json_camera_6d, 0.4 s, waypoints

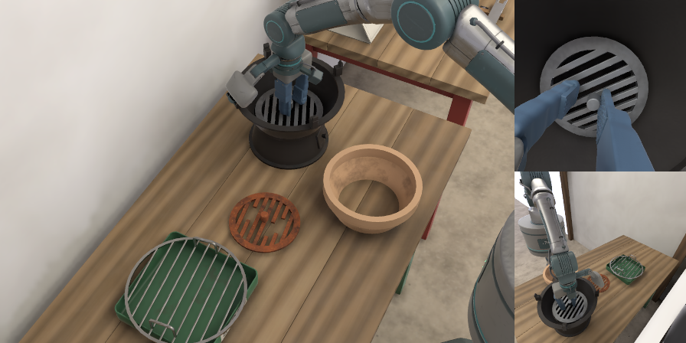R 69 -150 1523, 3 63 78, -72 55 -42, 32. Camera 1218, -3 -62 -78
{"arm": {"position": [0.069, -0.150, 1.523], "rotation": [0.694, 0.549, -0.466, -0.719, 0.553, -0.421], "gripper": 0.032}}

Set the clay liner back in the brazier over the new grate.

{"arm": {"position": [0.074, -0.229, 1.413], "rotation": [0.694, 0.544, -0.472, -0.720, 0.547, -0.427], "gripper": 0.040}}
